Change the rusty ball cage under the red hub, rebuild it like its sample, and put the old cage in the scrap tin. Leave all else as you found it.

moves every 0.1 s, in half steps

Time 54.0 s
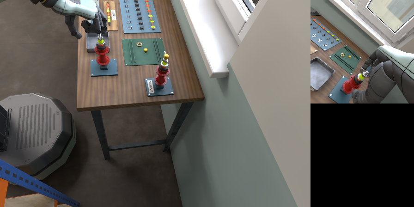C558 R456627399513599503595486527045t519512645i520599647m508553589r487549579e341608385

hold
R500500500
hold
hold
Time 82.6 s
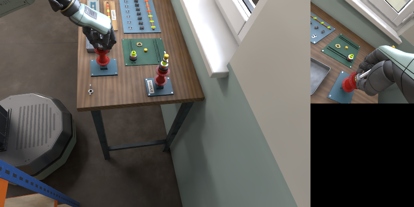C558 R463637397500600500599500515014t517540648i531574650m507572649r487550569e353609386

R500498504500434500500i496479492m500483492r500501498
R498498504502434500500
R498498504502452502500
R498498504502478502500t509535485m499484492r500501500
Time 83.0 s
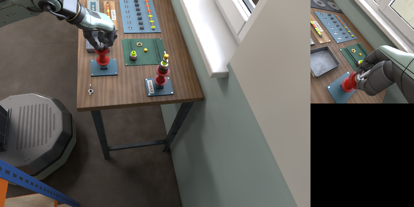C558 R463637397501600499583500556013t516540648i532573650m508572649r486551568e359608384

hold
Rt509534486i496481493m499485493
Rt509533486
hold
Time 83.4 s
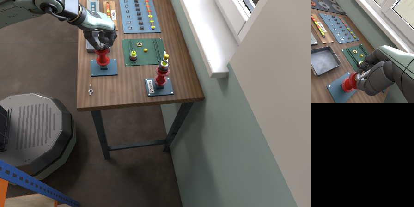C558 R463637397501600500581499558013t517540648i531573650m507571649r486552568e360608384

Rt509532487m500486494
Rm500487494
Ri497481493
hold
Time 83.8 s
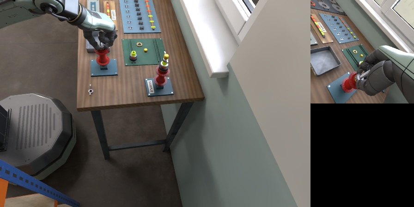C558 R463637397501600500581500558014t518540648i531574650m507571649r486552568e360608384

Rt508531488
Rm500488494
Rt506526490i497484494m500490495
Rt503511497i498493498m500496498
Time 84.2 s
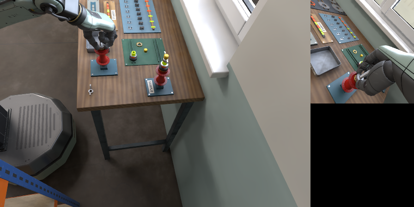C558 R463637397501600500582500558014t518539648i532574650m507571649r486552568e360608384

Rt500499500i500501500m500501500
R496500506
Ri500501500
Rt501500500i500501500m500501500
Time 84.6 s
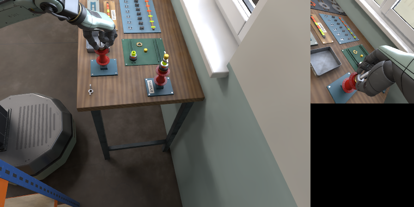C558 R463637398501600500581499558019t517537648i532575650m507573650r486552568e360608384

R498500502t501499500i500502500m500502500
R512502484t502495500i500505500m500506500r500499502
R527504463t502492500i500508500m501510500r500498506
R515504462i499505500m501508500r500499506
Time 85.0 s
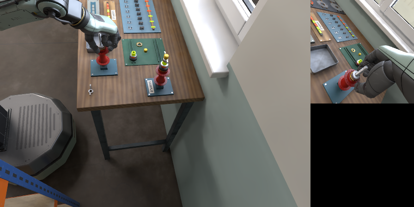C558 R466638393500600500581500558032t519531649i532582650m507581650r487550572e363608383

R489500474t500497500m501503500r500499507
R462500519r500499506
R447498565
R472500571t500501500r500499503
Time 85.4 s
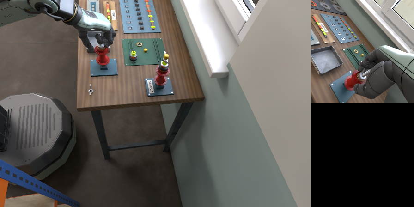C558 R459637399500600500582500558037t519529649i531584650m508586651r487549579e357608384

R515502546i500497499
R548502497
R553500453i500500499
R523500437i500501500
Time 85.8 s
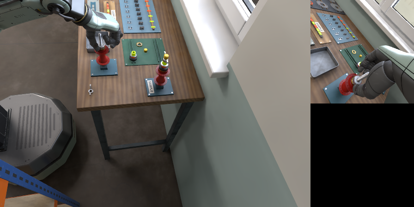C558 R468638396500600500582500558036t520527649i531582649m508583650r487548580e364608384

R485498448
R452498499
R441498557
R474502571
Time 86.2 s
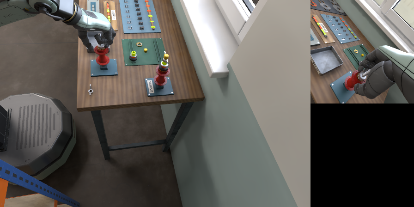C558 R459637399500600500582499558037t519529649i531584650m508586651r487548580e357608384

R517502546i500497500
R546500497
R551500453
R523500437
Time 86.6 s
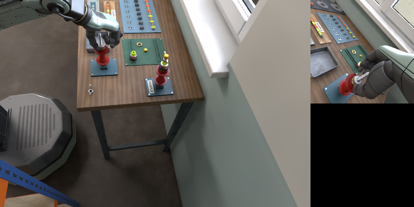C558 R468638396500600500582500558036t520528649i531583650m508583650r487548580e364608384

R485498448
R454500501
R443498557
R471500569
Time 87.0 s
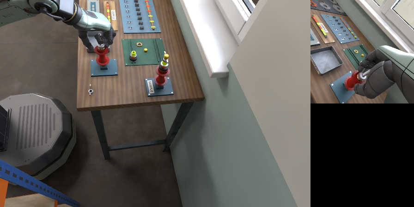C558 R459637399500600500582500558037t519529649i531584650m508586651r487548580e357608384

R517502548
R546502497
R551500451
R523498437
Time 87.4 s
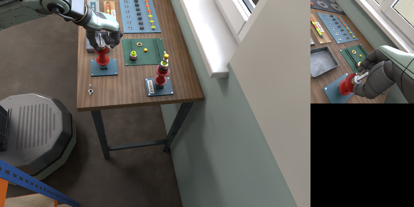C558 R468637396500600500582500558036t520528649i531583650m508583650r487548580e364608384

R485498450
R454500501
R441498557
R471500569
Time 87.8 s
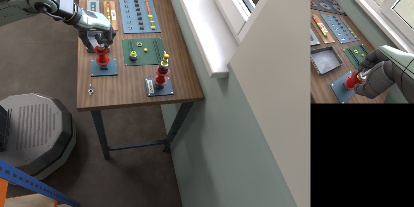C558 R459637399500600500582500558037t519529649i531584650m508587651r487548580e357608384

R517502546
R548502497
R553500453
R523498437
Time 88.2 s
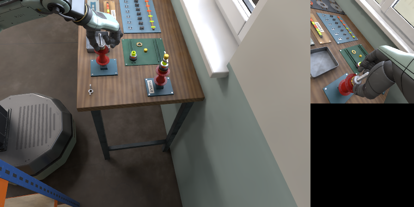C558 R468637396500600500582500558036t520528649i531583650m508583650r487548580e364608384

R483498448
R452500501
R443498559
R474500571
